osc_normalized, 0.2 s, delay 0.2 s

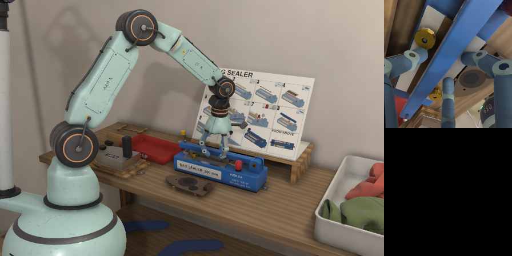R 352 -305 97, 1 6 -100, -98 18 0, 47, tips 0 -39 146, 24 15 146, -24 15 147. Base. Camera -847 -668 665, 87 33 -35, 35 -94 -1

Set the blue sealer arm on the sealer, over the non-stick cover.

[0.003, 0.023, 0.094, 0.000, -0.001, 0.032, 0.29, 0.000, 0.039, -0.002, 0.000, 0.000, 0.000, 0.000, 0.000, 0.000, 0.000, 0.000, 0.000]
